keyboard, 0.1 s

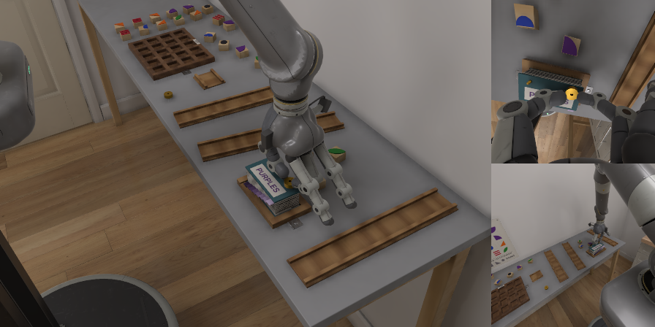R 46 651 687, 0 100 0, 63 0 -78, 16, tips 0 -23 158, 30 126 155, 0 16 161, -30 127 155. Camera 723, -4 66 75, 100 7 0

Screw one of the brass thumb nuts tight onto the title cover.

> a1 w1 e11 x14
